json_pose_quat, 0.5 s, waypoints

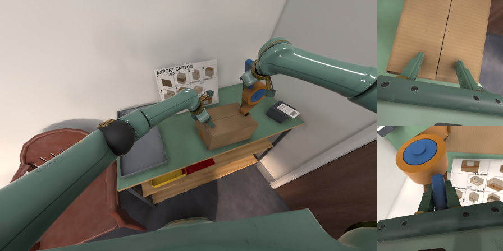R 591 -333 330, 62 -21 -76, -18 90 -40, 22. L 553 -171 150, 12 -56 -82, -98 -21 0, 66. Base. Head -7 50. Camera 128 -9 632, 64 -8 -77, -12 -99 0
{"right": {"position": [0.591, -0.333, 0.330], "rotation": [0.306, -0.154, 0.925, -0.164], "gripper": 0.022}, "left": {"position": [0.553, -0.171, 0.150], "rotation": [0.190, 0.741, -0.599, 0.236], "gripper": 0.066}, "base": [0.000, 0.000, 0.000], "head": [-0.121, 0.872]}

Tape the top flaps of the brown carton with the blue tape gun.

{"right": {"position": [0.589, -0.315, 0.325], "rotation": [0.306, -0.157, 0.923, -0.174], "gripper": 0.000}, "left": {"position": [0.553, -0.170, 0.147], "rotation": [0.188, 0.741, -0.600, 0.233]}, "head": [-0.118, 0.872]}
